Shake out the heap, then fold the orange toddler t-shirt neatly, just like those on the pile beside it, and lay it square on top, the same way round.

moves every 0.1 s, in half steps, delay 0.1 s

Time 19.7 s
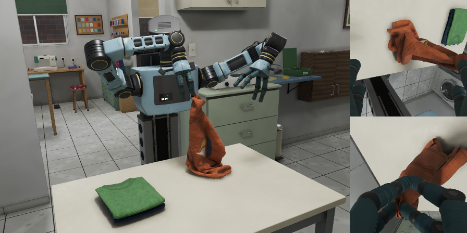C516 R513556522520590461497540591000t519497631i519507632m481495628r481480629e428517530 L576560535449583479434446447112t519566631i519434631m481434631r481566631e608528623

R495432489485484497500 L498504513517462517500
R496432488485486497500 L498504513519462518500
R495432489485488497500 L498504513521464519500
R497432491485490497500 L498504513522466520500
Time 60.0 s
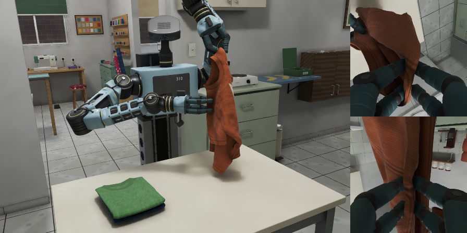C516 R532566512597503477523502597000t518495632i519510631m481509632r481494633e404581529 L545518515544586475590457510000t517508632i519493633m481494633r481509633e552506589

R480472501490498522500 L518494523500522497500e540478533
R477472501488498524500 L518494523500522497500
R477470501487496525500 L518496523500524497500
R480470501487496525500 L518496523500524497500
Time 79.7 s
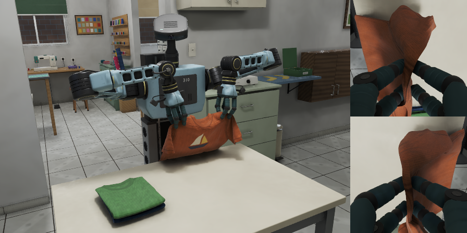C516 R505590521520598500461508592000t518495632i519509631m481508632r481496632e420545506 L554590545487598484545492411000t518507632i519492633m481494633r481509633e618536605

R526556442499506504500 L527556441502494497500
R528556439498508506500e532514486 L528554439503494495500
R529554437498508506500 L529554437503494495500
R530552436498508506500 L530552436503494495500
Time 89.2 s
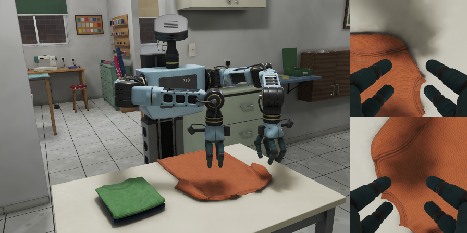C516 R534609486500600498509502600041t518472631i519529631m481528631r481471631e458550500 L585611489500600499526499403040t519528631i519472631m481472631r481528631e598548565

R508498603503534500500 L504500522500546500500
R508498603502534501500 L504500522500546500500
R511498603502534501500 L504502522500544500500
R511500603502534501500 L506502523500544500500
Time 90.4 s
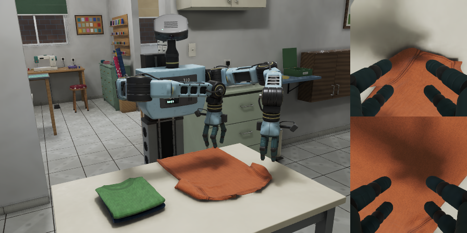C516 R541611533499600499561501579041t518472631i519529631m481528631r481471631e472548505 L587613498500600499452500412040t519528631i519472631m481472631r481528631e605548573

R523534596501536498500e561510528 L502526521500544500500
R524538595501536498500e563512532 L501528520500544500500
R526542596501536498500e566514538 L501530520500544500500
R527544594501536498500e568520542 L501532520500546500500
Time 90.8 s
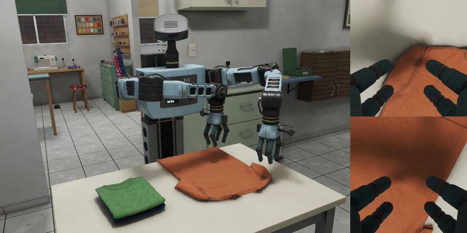C516 R545617548499600499575501566041t518472631i519529631m481528631r481471631e483549510 L588617501500600499432500427040t519528631i519472631m481472631r481528631e608550575

R529548595501536498500 L501536520500546500500
R529548591501534498500 L501534520500544500500
R524544580501530498500 L500532517500538500500
R520534563501524498500 L500524514500530500500
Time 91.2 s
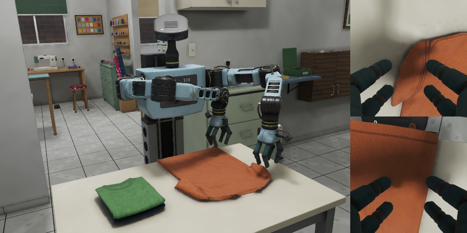C516 R550625563499600499587501550041t518472631i519529631m481528631r481471631e494553518 L588623504500600500416500445040t519528631i519472631m481472631r481528631e609552577

R511522540 L496516509500520500500
L497506505
hold
hold
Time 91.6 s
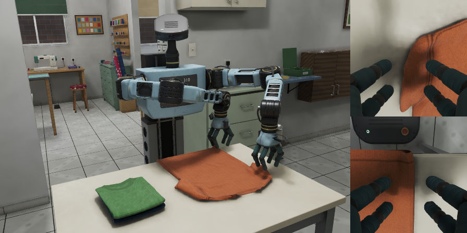C516 R553628569500600499591501542041t518472631i519529631m481528631r481471631e497555521 L588626506500600500411500455040t519528631i519472631m481472631r481528631e610553577

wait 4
L497498500
hold
hold
R497500500 L497502500
R497504500 L496506499
R496508499 L495512497
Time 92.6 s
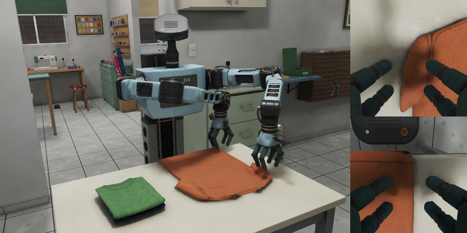C516 R553628569500600500591500542041t518472631i519529631m481528631r481471631e497555521 L588626505500600500411500455040t519528631i519472631m481472631r481528631e610553577

R496512499 L493516495
R496514499 L493518495
R496516499 L492520497
R497516500 L494522498
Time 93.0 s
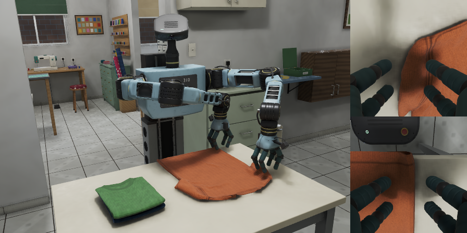C516 R552631569500600500591500542041t518472631i519529631m481528631r481471631e497556520 L588629505500600500411500455040t519528631i519472631m481472631r481528631e609554576

R497516500 L496522499
R497516500 L498522499
R497518500 L497520500
R497516500 L497518500
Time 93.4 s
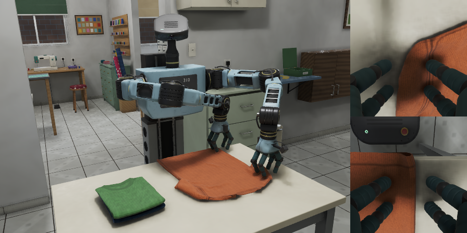C516 R552633569500600500591500542041t518472631i519529631m481528631r481471631e497557521 L587633504500600500411500455040t519528631i519472631m481472631r481528631e608556575

R497512500 L497514500
hold
hold
hold
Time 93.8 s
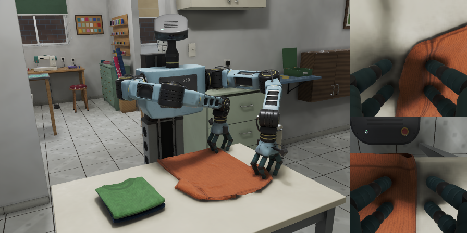C516 R552635569500600500591501542040t518472631i519529631m481528631r481472630e497558521 L587634504500600499411499455040t519528631i519472631m481472631r481528631e608557575

R496504499t500504500i500496500m500496500r500504500 L496502499t500495500i500505500m500505500r500495500
R493504500 L493500500
R491504499i500496500m500496500 L491500499i500505500
R491504499t500504500i500496500m500496500r500504500 L491500499t500495500i500505500m500505500r500495500
R491504499t500504500i500496500m500496500 L491500499t500495500i500505500m500505500r500495500
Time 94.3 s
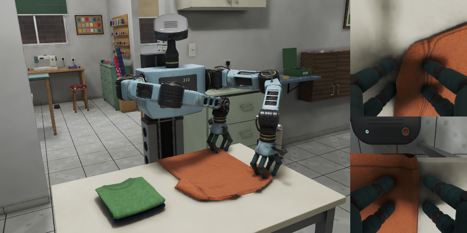C516 R551635568499600500591501542033t518475630i519525631m481525631r481475630e497558520 L586634504499600499411499455030t519523631i519477631m481477631r481524631e608557574

R490504498i500496501m500496501r500503501 L490500498i500505500
R490504498t500503501i500496501m500496501r500503501 L490500498t500496500i500505500m500505500r500496500
R491504496t500503501i500495500m500495500r500503501 L490500498t500496500i500505500m500505500r500496500
R490504498t500503501i500494500m500494500r500503501 L491500499t500496500i500505500r500496500
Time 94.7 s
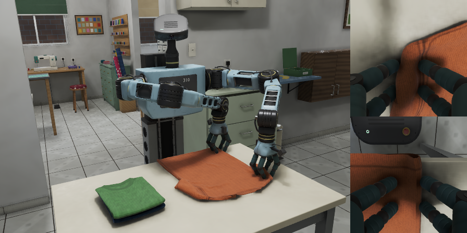C516 R550635568500600499591501543024t518480630i519521632m481520632r481479630e496558519 L585634503500600499411499455019t519518631i519482631m481482631r481519631e607557574

R490504498t500504501i500494500m500494500r500504501 L490500498t500496500i500505500m500505500r500496500
R490504498t500504501i500494500m500494500r500504501 L490500498t500496500i500505500m500505500r500496500
R490504498t500504501i500494500m500494500r500504501 L490500498t500496500i500505500m500505500r500496500
Rt500505500i500494499m500494499r500504500 Lt500496501i500505500m500505500r500497501
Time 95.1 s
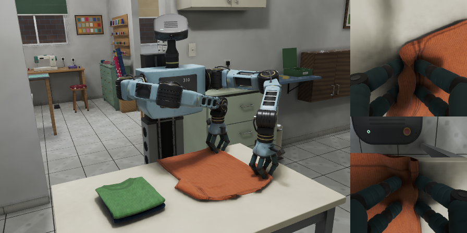C516 R549634567500600500591501542012t518485631i519514631m481514631r481485631e495557518 L584634503500600500411500455009t519513631i519488631m481488631r481514630e607557573

Rt501505500i500494500m500494500r500505500 L496500499t500496501i500505500m500505500r500497501
Rt501505500i500494500m500494500r500505500 Lt500496501i500505500m500505500r500496501
Rt500505500i500495500m500495500 Lt500495500i500506500m500505500r500495500
Rt500505500i500494499m500494499r500505500 Lt500493499i500507499m500506499r500494499
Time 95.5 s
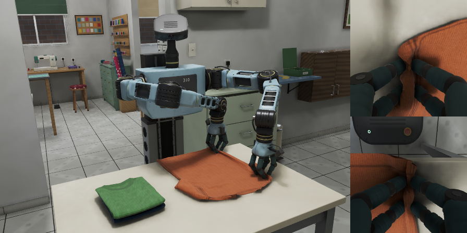C516 R548634567500600500591501542002t519491631i519508632m481509632r481489631e494557518 L583634502500600499411499455002t519509632i519490632m481491632r481511632e606557573

Rt500499500i500493499m500493499r500505500 Lt500498499i500506498m500507499r500493499
Rt500499500i500495499m500492499r500503500 Li500504498m500508499
R500506500t500506497i500490495m500490495r500508496 Lt500491496i500514494m500512495r500489495
Rt500518492i500476486m500475485r500524487 Lt500480490i500529484m500527484r500474485
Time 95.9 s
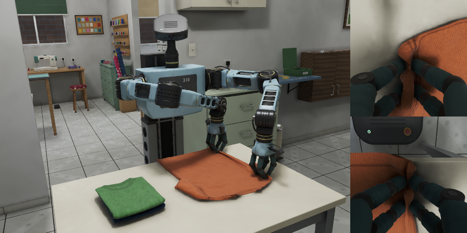C516 R548634567500600499591500542000t519491631i519507632m481507633r481490631e494557518 L583634502500600499411499455001t519509632i519491633m481492633r481510632e606557572

R498506499500502500500t500527485i500464473m500463472r500536475 Lt500471483i500540471m500538470r500462472
Rt500529482i500461468m500460467r500539470 Lt500470480i500542466m500540466r500459468
Rr500539471 Lm500540467
Rt500528482 Li500542467
R497502500 L499500502r500460469
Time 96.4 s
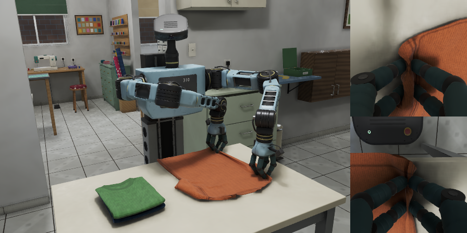C516 R548634567499600499591501542000t519491631i519507632m481507632r481491631e494557518 L583634502500600500411499455000t519508632i519492632m481493632r481510632e606557572

R496498499500498497500 L496494499500500497500
R491490499501498496500e491486492 L491486496501500496500e498500496
R488480496 L485478494
R483474496502498494500 L480470491502500494500e482482480
R479472495503498492500 L475468490503500492500e477474477
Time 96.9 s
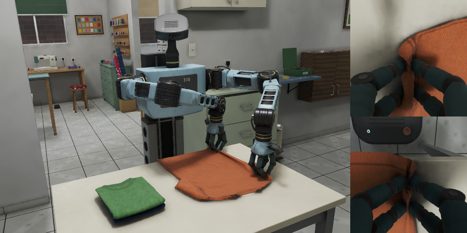C516 R547632566502600500590499543000t519491631i519507632m481507632r481491631e493555517 L582632502502600500411501455000t519508632i519492632m481493632r481510632e605556571

R479474492504498491500 L474466489505500489500
R477474491506498487500 L472466488506500487500
R475476490508500486500 L470468487508500486500
R474478489509500484500 L468472487507500483500
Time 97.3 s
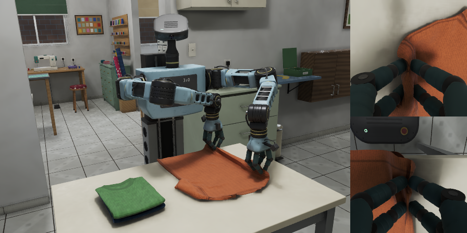C516 R544628565508600503590492543000t519491631i519507632m481507632r481491631e487553512 L578626500508600503411508455000t519508632i519492632m481493632r481510632e601552567

R471484489508500481500 L468478487508500481500
R471490489508500481500 L466486486509500480500
R469494488509500480500 L463492484510500478500
R468496487510500478500 L459496481510500478500t500470481
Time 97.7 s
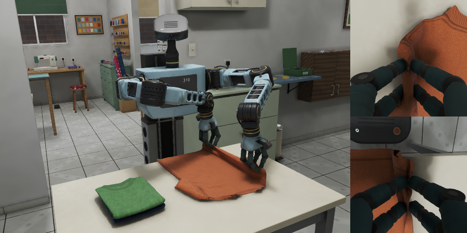C516 R540626563518598507588480543000t519491631i519507632m481507632r481491631e478553507 L573624497518598508412520456000t519508632i519492632m481493632r481510632e593551561

R468498487512500476500 L459500481510500475500
R468502487512500476500 L461502483510500475500
R469506488510500478500 L464508485510500475500
R471512489510500478500e427514479 L466516486510500478500
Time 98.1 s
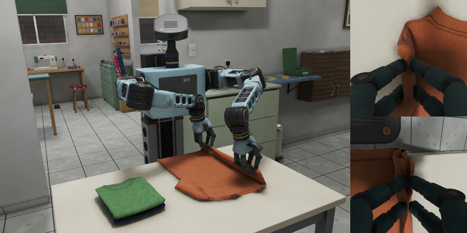C516 R535626561531594513585467541000t519492631i519507632m481507632r481491631e466555502 L567624494531594514416534458000t519508632i519491633m481493632r481510632e581552554

R474518489510500478500 L469524485510500478500
R477524491510500478500 L472528488510500478500
R479524492510500482500 L475528490507500480500
R483522496508500486500 L480524493506500485500
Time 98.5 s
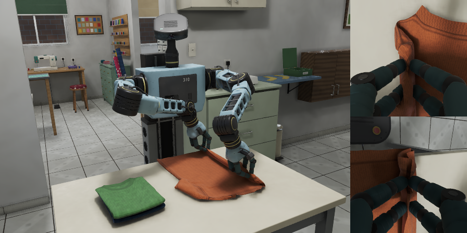C516 R532629559542589518580455539000t519492631i519507632m481507632r481491631e456558500 L563628492541589519421546460000t519508631i519491633m481493633r481509632e568558550

R488516499504498491500 L487516498502500490500
L493508500
L498504503
hold
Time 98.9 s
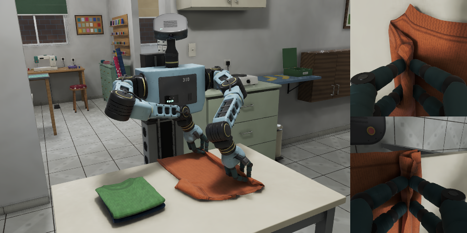C516 R530631559545587520578451538000t519492631i519507632m481507632r481491631e452561499 L561630491545587521423550460000t519508631i519491633m481493633r481509632e562561549

hold
hold
hold
L500498503
R502500501 L502498504
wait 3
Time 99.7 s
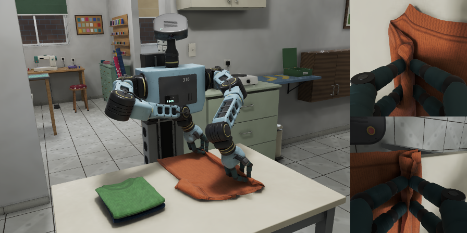C516 R530631559545587520578451539000t519492631i519507632m481507632r481491631e452561499 L562630491545587520423550460000t519508631i519491633m481493633r481509632e563561549

R500500503498502503500t500527483i500461469m500461468r500538472 L502498504498500506500t500471482i500542467m500539468r500461470
R500498503495502511500t500517490i500472480m500472480r500527482 L500494503495500511500t500482488i500531479m500528479r500472481
R500496503492500519500t500497498i500498495m500498495r500503496 L500494503492500519500t500503497i500504494m500502494r500497495
R500494503488500524500t500482501i500519499m500519499r500484500 L500494503488502524500t500518499i500483498m500482498r500517499
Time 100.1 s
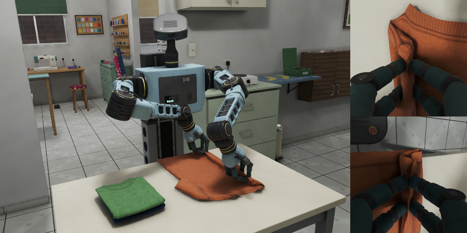C516 R530631559541589518580455539000t519491630i519507631m481508632r481491630e454559500 L561630491542589519421545459001t519509630i519492632m481491631r481509631e566559550

R499494502488500528500t500479501i500523500m500522499r500480501 L499492502488500528500t500521500i500479499m500479499r500521500
R497494500486500527500t500482501i500523501m500523500r500478501 L497492500487500530500t500519501i500478500m500478500r500521501
R496496499487500530500t500493500i500511500m500511500r500489501 L494492501487500530500t500507501i500489501m500490501r500510501
R494496501486500527500t500499500i500503500m500503500r500497500 L494494501486500527500i500497501m500497501r500503501
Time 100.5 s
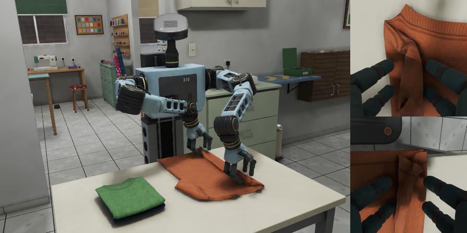C516 R530631558528595512586470542042t519471631i519529631m481529631r481471631e463555501 L561629491528595512415530457042t519530631i519471631m481471630r481529631e576556552

R493498500488500528500 L494494501486500527500m500501501r500499501
R493498500487500525500t500501500i500498500m500498500r500503500 L493496500489500526500t500499500i500501500r500499500
R490498498490500522500t500507499i500489498m500489498r500511498 L490498498491500523500m500501500
R488500496491500520500t500512497i500481495m500482495r500518495 L485498494491500520500
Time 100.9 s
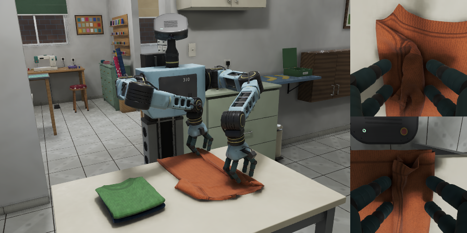C516 R528630558514599506589485543037t519473631i519526631m481527631r481474631e470552503 L560629491514599506412515456041t519529631i519472631m481472631r481528631e583556555

R480500493493500517500t500499500i500502500m500501500r500498500 L477498491491500516500
R477502491492500514500 L472498491492500514500
R471502489495500511500 L465500488495500511500
R466500486494500508500e487486498 L461500485496500509500
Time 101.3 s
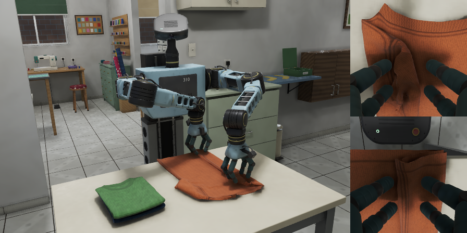C516 R525631556505600502590495544037t519473631i519526630m481526630r481474630e472551504 L556629489506600502411506455040t519528631i519472631m481472631r481528631e584556555

R463500484496500509500 L457500482497500508500
R461498483496500509500 L455500481496500509500
R458494480 L450496480
R454488478 L449492479
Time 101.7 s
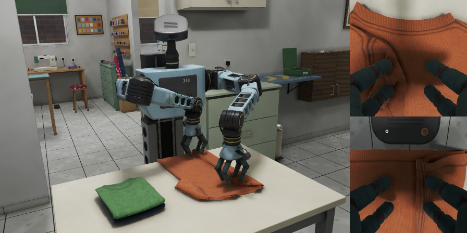C516 R519630554501600500590499544040t519472631i519528631m481527631r481472631e468549503 L549629485501600500411501455040t519528631i519472631m481472631r481528631e580558553

R449476475 L449482479
R447462475 L449470479
R447446475 L454452482
R449434475 L457436485
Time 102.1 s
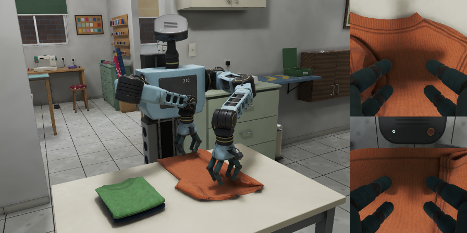C516 R511625549500600500590500544040t519472631i519528631m481527631r481472631e457546501 L541625482500600500411500455040t519528631i519472631m481472631r481528631e572558551

R457430477 L466430489
R467434482e436464504 L474434492
R478454490 L485452497
L491474499
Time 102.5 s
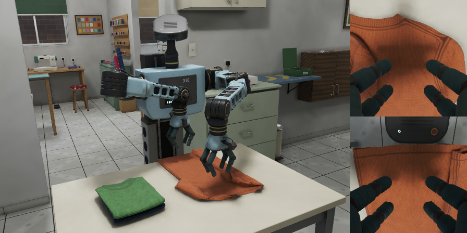C516 R505615546501600500590500544040t519472631i519528631m481527631r481472631e446540501 L536615480500600500411500455040t519528631i519472631m481472631r481528631e567554550

L499490502
hold
R502498501
hold
L507498507498500503500
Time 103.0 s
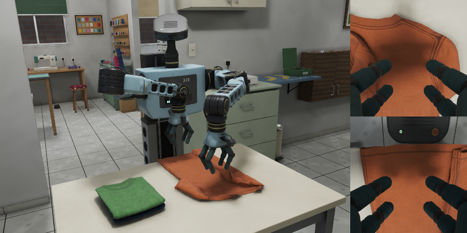C516 R504614546500600500590500544040t519472631i519528631m481527631r481472631e446540502 L535614479500600500411500455040t519528631i519472631m481472631r481528631e566553550

L520496516495500507500
L541494529494500513500
L559494541491500520500
L572494550489500526500
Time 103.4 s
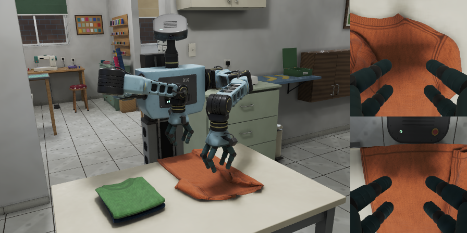C516 R504614545500600500590500544040t519472631i519528631m481527631r481472631e445540501 L539613482497600497411496455040t519528631i519472631m481472631r481528631e577552553

L579494555487500530500
L580498556487500532500
L582502557486500534500e617518591
R499500502 L580512556484500537500
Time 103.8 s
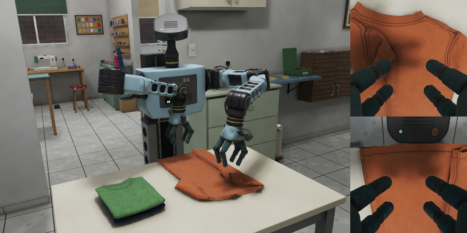C516 R504614546500600500590500544040t519472631i519528631m481527631r481472631e445540501 L550613489481598490413478456040t519528631i519472631m481472631r481528631e598553565

L582524554483500539500
L568540545484500537500
L548552533487500532500
L523560519490500522500
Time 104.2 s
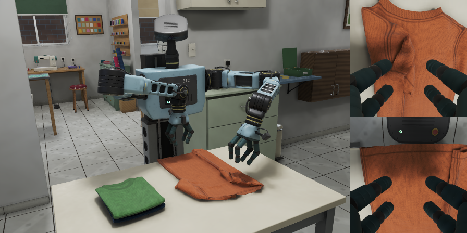C516 R504614546500600500590500544040t519472631i519528631m481527631r481472631e445540502 L562617497461590481419457459040t519528631i519472631m481472631r481528631e612560580

L506560509
L498548503
L496530502
hold
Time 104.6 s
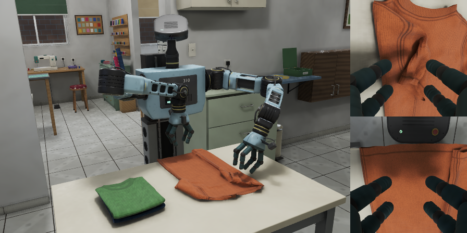C516 R504614546500600500590500544040t519472631i519528631m481527631r481472631e445540502 L564626498455586478423450461040t519528631i519472631m481472631r481528631e613565582

hold
hold
hold
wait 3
L497498500
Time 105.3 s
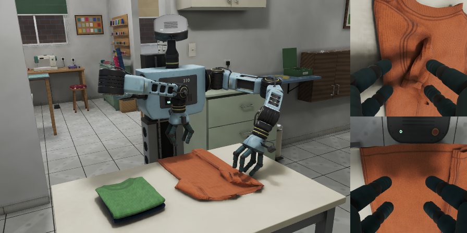C516 R504614546500600500590500544040t519472631i519528631m481527631r481472631e445540502 L564627498455587478423450461040t519528631i519472631m481472631r481528631e613566582

hold
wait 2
L494502498
L488506496
L479510495
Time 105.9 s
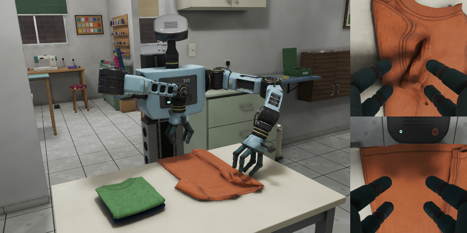C516 R504614546500600500590500544040t519472631i519528631m481527631r481472631e445540502 L563627498455587478423450461040t519528631i519472631m481472631r481528631e612566581

L471510492
L466508489
L463504486
L464500485
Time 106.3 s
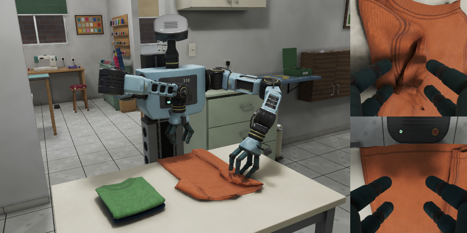C516 R504614546500600500590500544040t519472631i519528631m481527631r481472631e445540502 L558629496455587478423450461040t519528631i519472631m481472631r481528631e610567578

L463498484
L463496484500500500500
L463494484
L465492483
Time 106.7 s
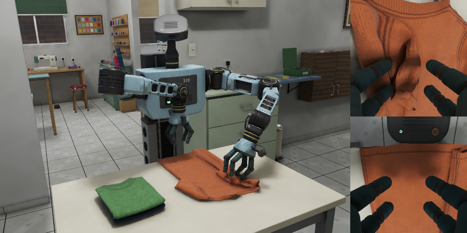C516 R504614546500600500590500544040t519472631i519528631m481527631r481472631e445540502 L553629493455587479423450461040t519528631i519472631m481472631r481528631e607567574

L467488482
L468490480501500498500
L466492479502500497500
L465496480503500492500
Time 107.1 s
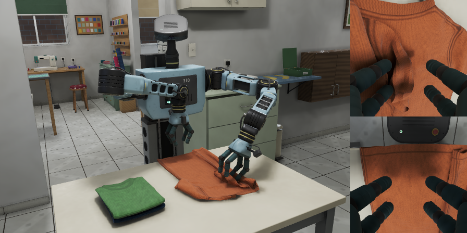C516 R504614546500600500590500544040t519472631i519528631m481527631r481472631e445540502 L547627490455587479422451461040t519528631i519472631m481472631r481528631e604566570

L466500479505500489500
L466502479505500486500
L466504479506500485500
L466504479506500485500
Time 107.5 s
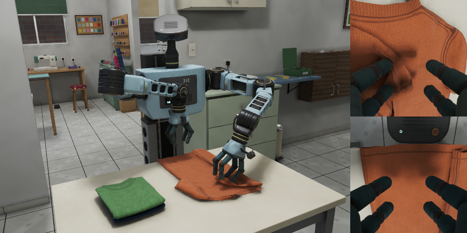C516 R504614546500600500590500544040t519472631i519528631m481527631r481472631e445540502 L542628486461590482419457459040t519528631i519472631m481472631r481528631e597565564

L466506479506500485500
L466506479505500486500
L464506478505500486500
L464506478505500486500
